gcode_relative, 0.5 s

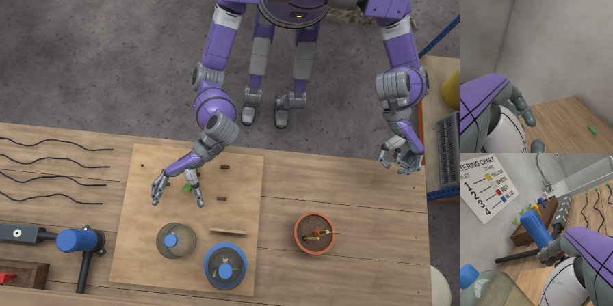R 686 -299 1000, 90 4 -44, 4 -100 0, 96, tips 15 -12 123, 21 106 124, 4 106 125, -13 107 122. L 557 248 1032, 77 -28 -57, -34 -94 0, 10, tips 17 -29 106, 18 -64 108, 6 -44 74, -10 -40 66. Base. Camera 772 -166 1859, -26 -1 -97, -10 100 1

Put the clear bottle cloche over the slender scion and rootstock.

T1 G91 G1 X21.7 Y0.5 Z-17.9 A0.0 B0.3 C-0.3 S96.0
T2 G91 G1 X0.0 Y0.0 Z0.0 A0.0 B0.0 C0.0 S10.1
